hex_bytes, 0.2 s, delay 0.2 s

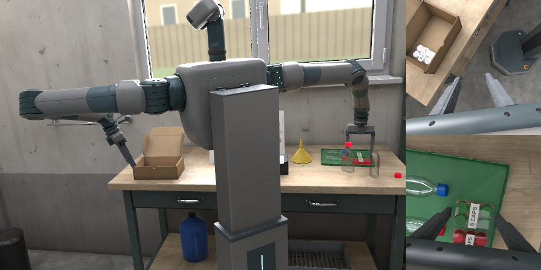R 794 662 1794, 0 100 0, 95 0 -31, 106. L -379 529 1547, 30 94 16, 46 0 -89, 60. Base. Camera 690, -2 26 96, 100 8 0

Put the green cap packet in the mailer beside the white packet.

7FF7F07DD800800800604800800800800800800874800800800
